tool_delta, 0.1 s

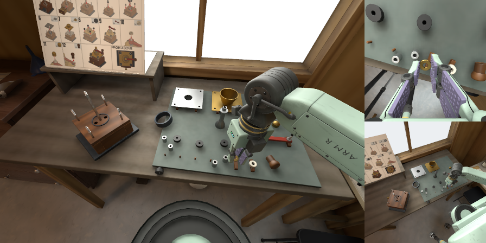R 162 427 240, 0 100 0, 98 0 19, 19. Base. Camera 485, 0 75 67, 100 0 0

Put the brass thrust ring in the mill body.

R520461474500499493481 B500500500
